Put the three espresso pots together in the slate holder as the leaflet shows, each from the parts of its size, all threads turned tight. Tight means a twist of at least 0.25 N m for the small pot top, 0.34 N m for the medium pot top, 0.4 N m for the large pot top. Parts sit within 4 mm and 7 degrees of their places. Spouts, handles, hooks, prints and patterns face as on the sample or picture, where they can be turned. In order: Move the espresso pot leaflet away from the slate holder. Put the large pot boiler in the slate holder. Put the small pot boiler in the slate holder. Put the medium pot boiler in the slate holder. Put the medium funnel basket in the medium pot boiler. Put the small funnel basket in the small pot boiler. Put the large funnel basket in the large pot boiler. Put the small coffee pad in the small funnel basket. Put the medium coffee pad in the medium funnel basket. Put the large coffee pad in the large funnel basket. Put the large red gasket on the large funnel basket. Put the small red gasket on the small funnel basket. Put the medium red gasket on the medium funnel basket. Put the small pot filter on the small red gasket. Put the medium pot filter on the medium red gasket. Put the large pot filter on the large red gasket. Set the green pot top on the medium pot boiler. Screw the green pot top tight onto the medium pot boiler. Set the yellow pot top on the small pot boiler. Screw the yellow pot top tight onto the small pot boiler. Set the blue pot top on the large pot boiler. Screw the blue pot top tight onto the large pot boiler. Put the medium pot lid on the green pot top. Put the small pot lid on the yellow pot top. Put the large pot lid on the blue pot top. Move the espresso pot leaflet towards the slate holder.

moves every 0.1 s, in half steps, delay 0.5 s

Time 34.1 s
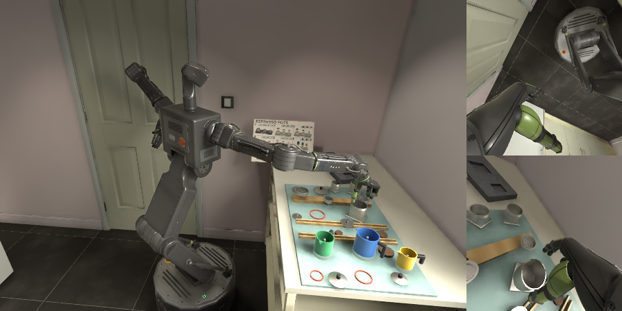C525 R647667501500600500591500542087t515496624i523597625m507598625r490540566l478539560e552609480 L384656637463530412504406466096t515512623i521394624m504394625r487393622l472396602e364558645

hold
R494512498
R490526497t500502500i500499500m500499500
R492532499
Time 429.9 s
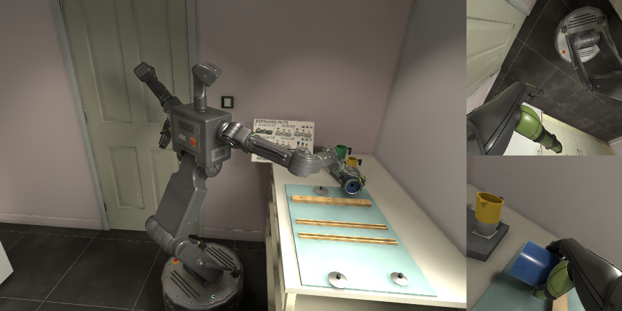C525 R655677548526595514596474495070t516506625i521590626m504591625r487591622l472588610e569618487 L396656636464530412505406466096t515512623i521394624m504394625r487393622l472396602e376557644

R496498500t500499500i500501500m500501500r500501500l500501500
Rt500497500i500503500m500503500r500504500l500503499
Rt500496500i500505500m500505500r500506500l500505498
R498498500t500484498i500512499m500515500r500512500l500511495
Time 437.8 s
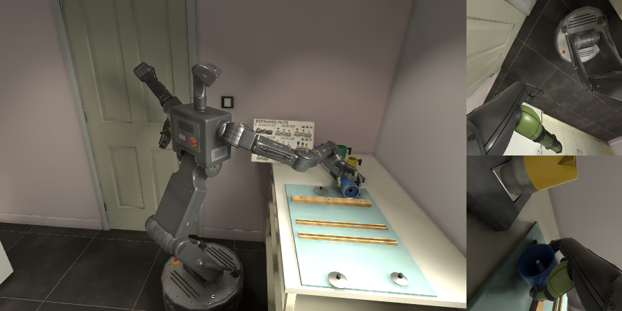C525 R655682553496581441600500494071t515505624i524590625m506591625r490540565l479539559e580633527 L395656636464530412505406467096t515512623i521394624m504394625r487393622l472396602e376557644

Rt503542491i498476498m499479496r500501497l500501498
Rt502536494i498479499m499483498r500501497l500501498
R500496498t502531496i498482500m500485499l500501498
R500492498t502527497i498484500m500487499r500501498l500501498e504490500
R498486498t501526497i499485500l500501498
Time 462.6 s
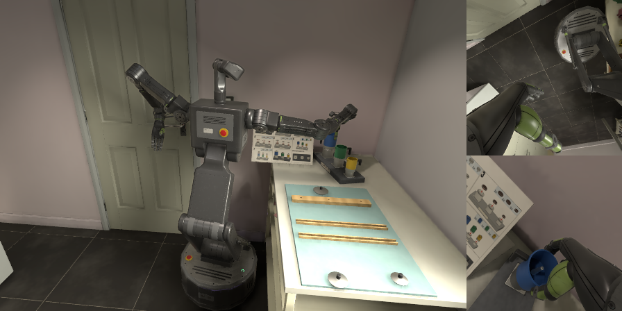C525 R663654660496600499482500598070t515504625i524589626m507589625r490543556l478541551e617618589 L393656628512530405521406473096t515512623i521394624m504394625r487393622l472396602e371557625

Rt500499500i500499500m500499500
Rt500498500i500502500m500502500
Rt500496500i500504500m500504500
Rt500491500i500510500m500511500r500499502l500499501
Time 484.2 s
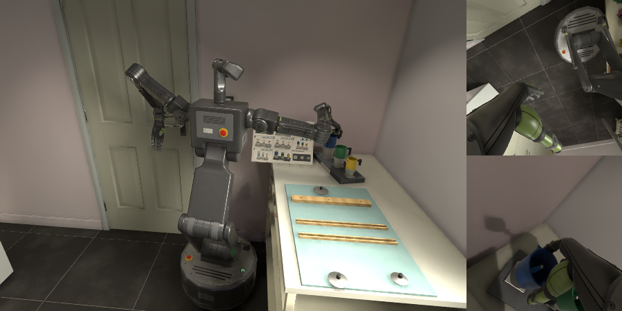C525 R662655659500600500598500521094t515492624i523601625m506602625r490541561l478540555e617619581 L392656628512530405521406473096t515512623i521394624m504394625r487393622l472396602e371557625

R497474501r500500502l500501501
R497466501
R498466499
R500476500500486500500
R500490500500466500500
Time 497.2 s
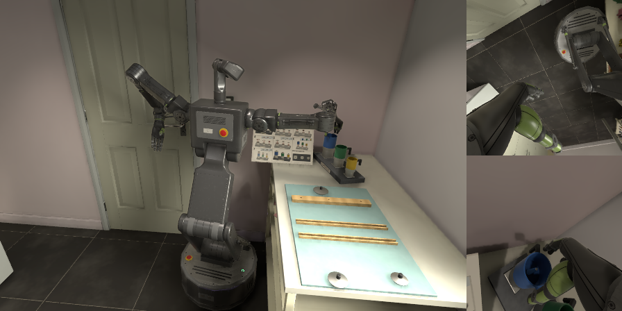C525 R661648659500600499573501569094t515492624i524601625m506602625r490540566l478539560e615597572 L392656627512530405521406473096t515512623i521394624m504394625r487393622l472396602e372557625

R499500502500426500500
R496500503498444499500
R495498502496468498500
hold
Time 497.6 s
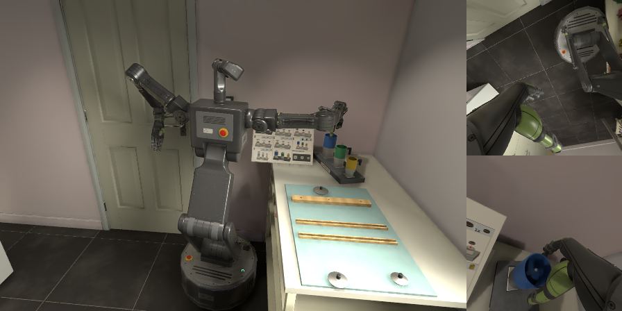C525 R662647659500600500522500598094t515492624i524601625m506602625r490540566l478539560e617609577 L392656627512530405521406473096t515512623i521394624m504394625r487393622l472396602e372557625

hold
hold
hold
hold
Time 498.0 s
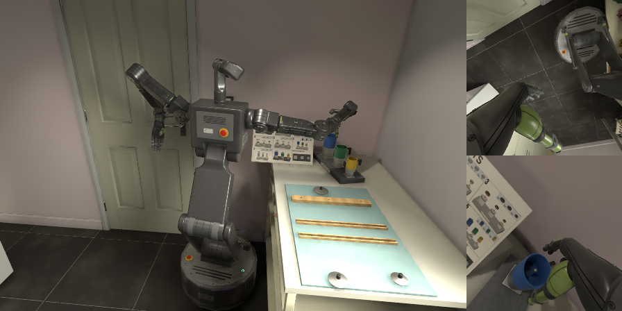C525 R662648660499600501473499596094t515492624i524601625m506602625r490540566l478539560e617619593 L393656628512530405521406473096t515512623i521394624m504394625r487393622l472396602e372557625

R500508500
R500518500
R498526499
R498528499t500507500i500494500m500493500
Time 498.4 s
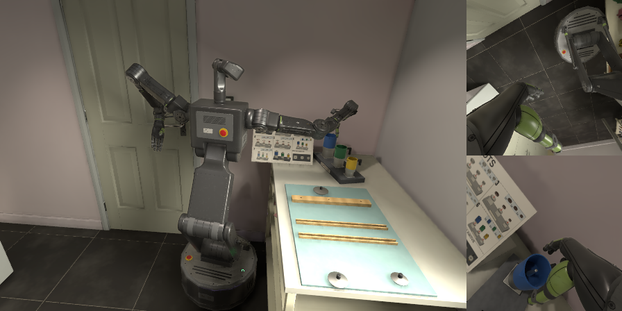C525 R662647660500600500471500596094t515492624i524601625m506602625r490540566l478539560e617619593 L392656627512530405521406473096t515512623i521394624m504394625r487393622l472396602e372557625

R498522499t500512500i500488500m500487500
R498514499t500505501i500498500m500498500
Rt500517501i500493501m500493500r500500498l501501498
Rt501532498i499486501m500486499r500500497l501500497
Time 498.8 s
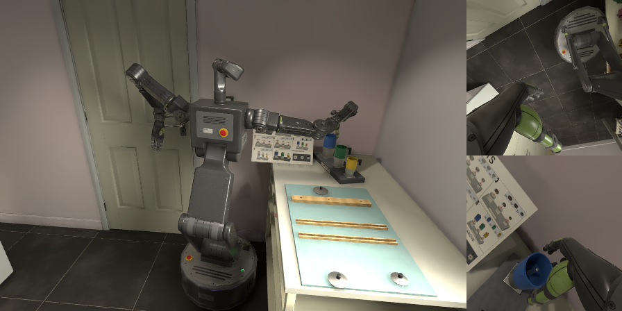C525 R662650660500600500471500596094t515492624i524601625m506602625r490540566l478539560e617620592 L392656628512530405521406473096t515512623i521394624m504394625r487393622l472396602e372557625

R498498499t503544492i499477500m499477497l501500497
Ri498477499r500500497l501500497
Rt503542491i498476499m500477497r500500497
R498498499500502500500t503540491i498477499m500478497l501501498
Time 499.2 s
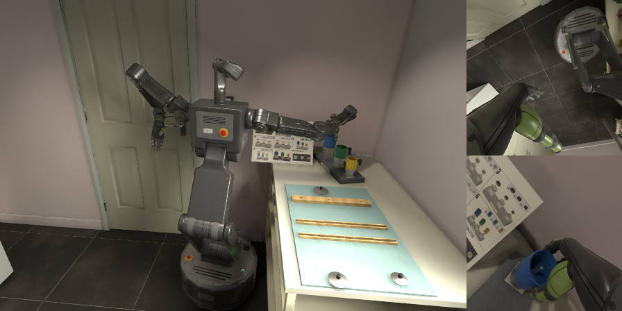C525 R662655660500600500471500596079t515501625i524595626m506595625r490540566l478539560e617621592 L392656628512530405521406473096t515512623i521394624m504394625r487393622l472396602e372557625

R498498499500518500500t503538492i499478499m500479497r500501497l500500498
R499498497500538500500t503536493i499480499m500481497l500500498
R500498496501558498500t502531495i499483500m500484498r500501497l500500498e500440416
R497498496500572500500t502523497i498487500m500487499l500501498
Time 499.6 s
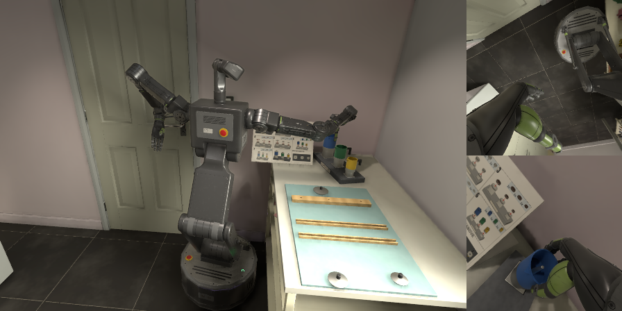C525 R662655660500600500471500596069t515508625i524592626m506592625r490540562l479539556e617621591 L392656628512530405521406473096t515512623i521394624m504394625r487393622l472396602e372557625

R494500499501564503500t501516499i498491501m500491500r500501498
R496500500502550501500t501513500i499492501m500493500l500501499
R496498498500542500500t503513500m500492500r500501499l500501499e493450486
R496498498499540502500t504519499i498489500m499489499r500501499
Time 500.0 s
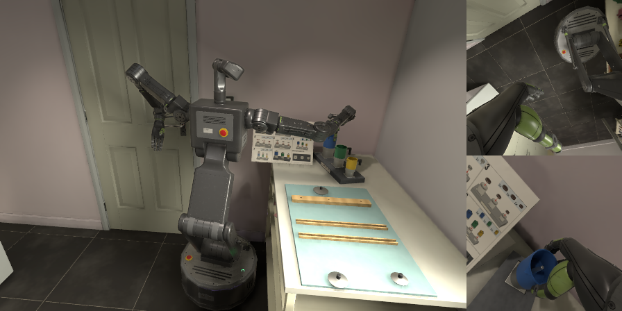C525 R663655660500600500491500600070t515507625i524592626m506591625r490541559l479539553e617615580 L392656628512530405521406473096t515512623i521394624m504394625r487393622l472396602e372557625

R498498499499536502500t506530496i498484500m499484498l500501500
R496498498500534500500t508540493i497479499m499479497
R496498500500532500500t509539493r499501500
R493498501498530499500t509536494i497481500m499480498
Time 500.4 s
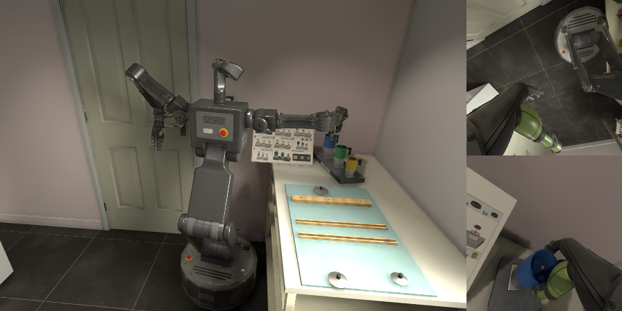C525 R662655660500600500534500594071t513506625i524592626m507592625r490542557l478541551e616599573 L392656628512530405521406473096t515512623i521394624m504394625r487393622l472396602e372557625

R493498501497526501500t510533495i497482500m499482498
R494498499499522502500t513530496i497484500m499483498
Rt517528497i496485500
R496498498500508500500t520527497m498483498
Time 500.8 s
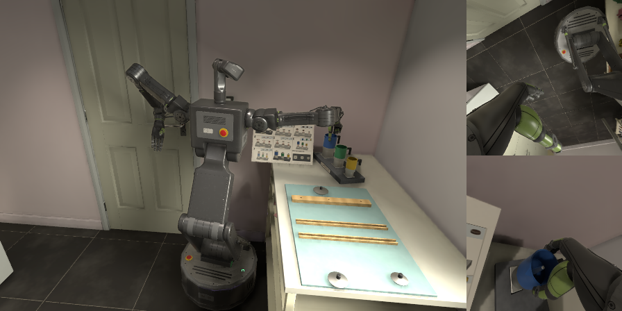C525 R662655660500600501557499582069t511507625i525592626m507592625r490542556l478542551e615594573 L393656628512530405521406473096t515512623i521394624m504394625r487393622l472396602e372557625

Rt521526497i495486500m498484498
Rt522526497
Rt515520499i497490500m498488499
R496498498499498502500t504507500i499496500m500496500
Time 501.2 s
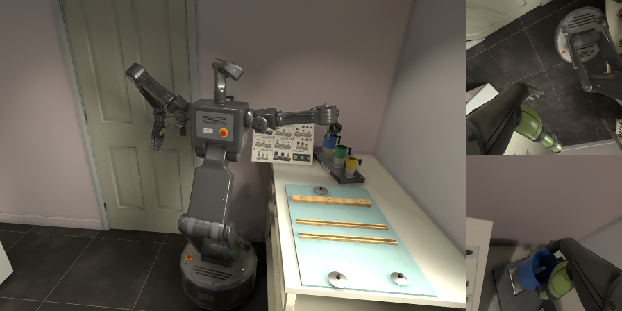C525 R661655660500600500568500573069t506508624i526591626m507593625r489543556l478542551e615594573 L393656628512530405521406473096t515512623i521394624m504394625r487393622l472396602e372557625

R501498494500488500500t490499499i502501500m501501500
R503498493500484500500t489497499i502503500m502503500
R505498494498482499500t492495499i501505500m501505500
R501498498500488500500t499486499i499510499m500511500r500498503l501498502
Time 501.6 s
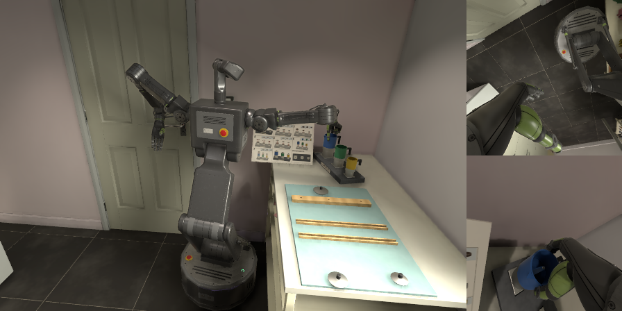C525 R661655660500600501569499573070t515507625i524591626m506593625r489543556l478542551e615594573 L393656628512530405521406473096t515512623i521394624m504394625r487393622l472396602e372557625

Rt504488500i498509499m499507500r500499503l500499503
R500494500500494500500t506492500i499503500m499502500r500498506l501498505
R498488499500488500500i499498501r500499505l500499503
R497478501500482500500t503500501m500498500r500500504
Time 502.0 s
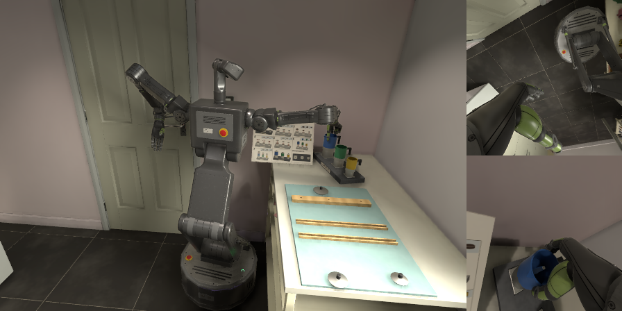C525 R662655660500600500561500579075t509505624i526595625m507596625r489543556l478542551e615594573 L392656628512530405521406473096t515512623i521394624m504394625r487393622l472396602e372557625

R500470500500478500500r500500502l500500502
R500468500500478500500r500500502
R498470499500482500500t501500500
R497482501500488500500r500500502l501500502
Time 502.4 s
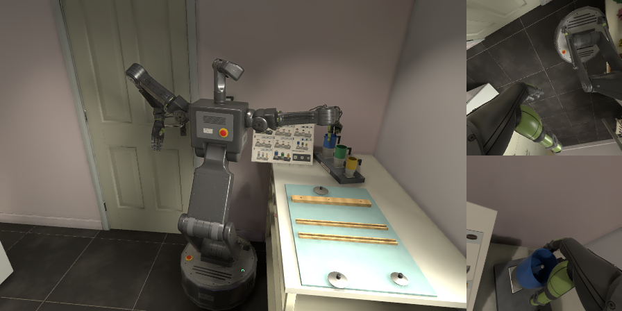C525 R662655659500600500556500583096t512492624i524603625m506603625r490541561l478540555e615595572 L392656628512530405521406473096t515512623i521394624m504394625r487393622l472396602e372557625

hold
hold
hold
R500482496500502500500t500506500i500496500m500495500
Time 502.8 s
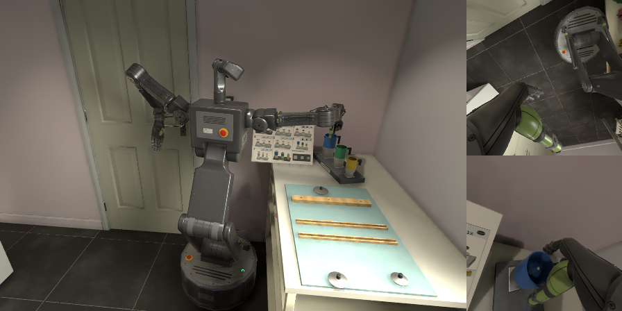C525 R662649659500600500542500591094t514492624i524601626m506602625r490541565l478539558e615597572 L392656627512530405521406473096t515512623i521394624m504394625r487393622l472396602e372557625

R501468489
R504470469498504499500t500505500i500496500m500495500
R508484444498508499500t500503500i500496500m500496500
R513496425500512500500t500508501m500496500r500500499
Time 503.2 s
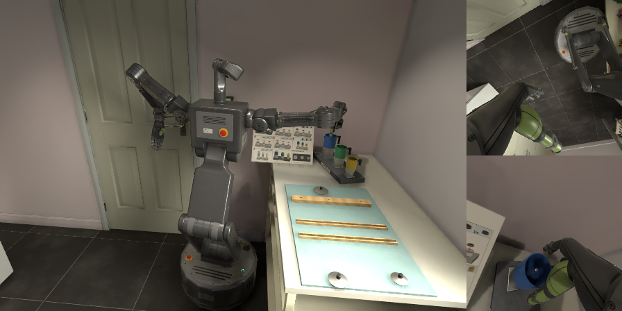C525 R662648659500600500539500592094t515492624i524601626m506602625r490541566l479539559e615597572 L392656628512530405521406473096t515512623i521394624m504394625r487393622l472396602e372557625

R515504412500514500500t500501500m500499500r500499500
R516508410500512500500
R516510419500512500500
R512518437500510500500
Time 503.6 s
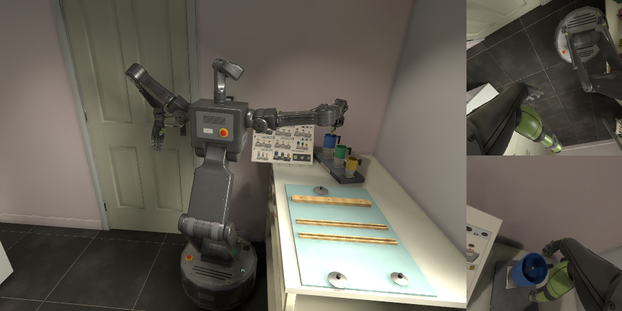C525 R663643654500600500541500591083t515498624i524596626m506596625r490541566l479539559e613589568 L392656628512530405521406473096t515512623i521394624m504394625r487393622l472396602e372557625

R507528457498506499500
R504530473
R504524482499502502500
R502514492
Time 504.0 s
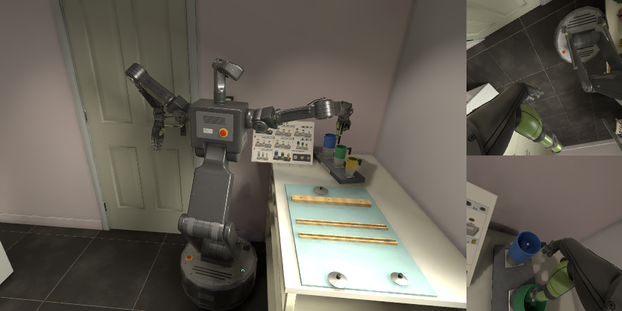C525 R666644635500600500550500587078t515501624i524594626m506594625r490540566l479539559e606582558 L392656627512530405521406473096t515512623i521394624m504394625r487393622l472396602e372557625

hold
hold
hold
hold
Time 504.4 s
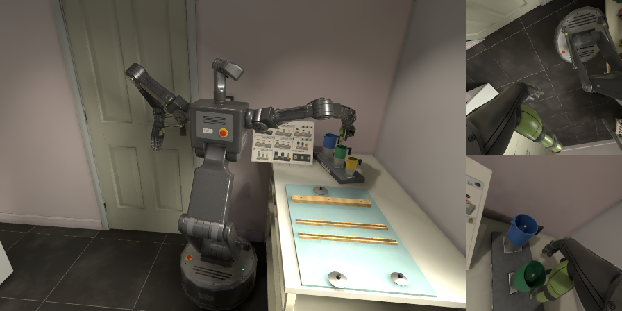C525 R668650626500600500554500584079t515500624i524594626m506594625r490540566l479539559e605582555 L392656627512530405521406473096t515512623i521394624m504394625r487393622l472396602e372557625

R499498502
hold
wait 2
R496510503
R495522502
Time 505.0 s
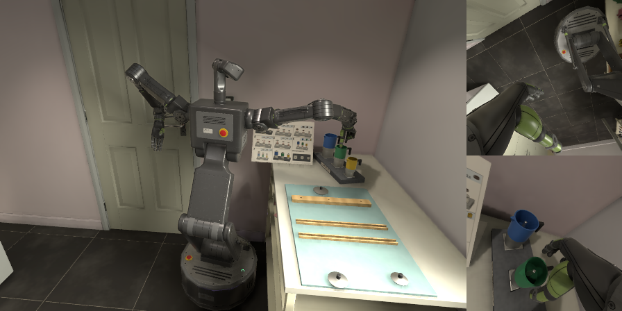C525 R668651625500600500554500584079t515500624i524594626m506594625r490540566l479539559e605583555 L392656627512530405521406473096t515512623i521394624m504394625r487393622l472396602e372557625

R496526500499502497500
R498528499
R499526502500500500500
R499520502
R499510502
R497502501
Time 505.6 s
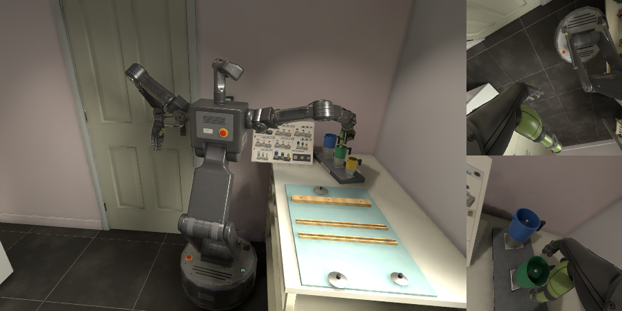C525 R668655625500600500554500584079t515500624i524594626m506594625r490540566l479539559e605583555 L392656627512530405521406473096t515512623i521394624m504394625r487393622l472396602e372557625

hold
Rt500506500i500496500m500494500
R499498502t500511500i500490500m500489500
Rt500504500i500499500m500498500
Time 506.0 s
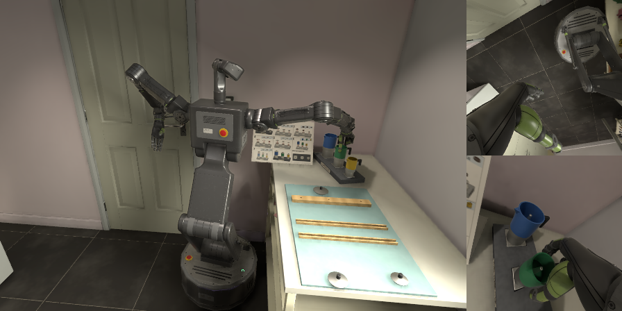C525 R668660625500600500554500584079t515500624i524594626m506594625r490540566l479539559e606585556 L392656627512530405521406473096t515512623i521394624m504394625r487393622l472396602e372557625

Rt500505500i500499500m500498500r500501499l500500499
Rt500505500i500499500m500498500r500500497l500500497
Rt500507500i500496500m500495500l501500497
Rt500499500i500498500m500496500r500500501l500500501
